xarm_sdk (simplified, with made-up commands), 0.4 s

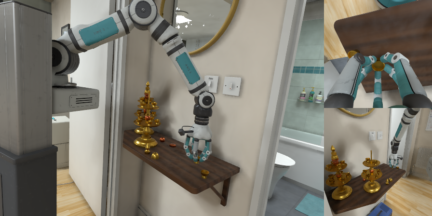R 377 -478 57, 0 0 -100, 100 6 0, 26, tips 0 -20 147, 21 -6 146, 13 18 146, -13 17 146, -20 -6 147. Base. Camera -397 -694 384, 87 46 -16, 48 -87 9
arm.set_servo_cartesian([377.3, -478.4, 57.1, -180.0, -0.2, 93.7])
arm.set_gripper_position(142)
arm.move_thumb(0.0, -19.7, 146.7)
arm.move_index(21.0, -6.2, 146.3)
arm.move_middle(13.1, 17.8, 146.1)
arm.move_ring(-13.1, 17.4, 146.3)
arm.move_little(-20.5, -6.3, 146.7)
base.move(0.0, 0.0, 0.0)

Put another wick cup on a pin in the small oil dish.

arm.set_servo_cartesian([395.7, -403.9, 116.8, -180.4, -1.7, 86.6])
arm.set_gripper_position(64)
arm.move_thumb(0.0, -10.6, 142.4)
arm.move_index(8.9, -2.7, 140.1)
arm.move_middle(5.6, 7.7, 140.0)
arm.move_ring(-5.6, 7.3, 140.1)
arm.move_little(-7.4, -2.7, 140.3)
